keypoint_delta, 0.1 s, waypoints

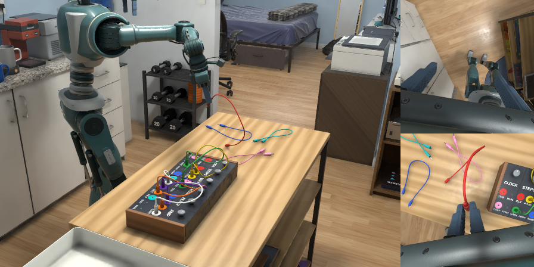R 35 565 1591, 27 96 3, 5 2 -100, 10. L -361 348 2323, 0 100 0, 51 0 -86, 110. Base. Camera 1621, 0 41 91, 100 -1 0

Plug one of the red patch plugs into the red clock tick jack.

R472555430560476463549475483 L500501500 B500500500
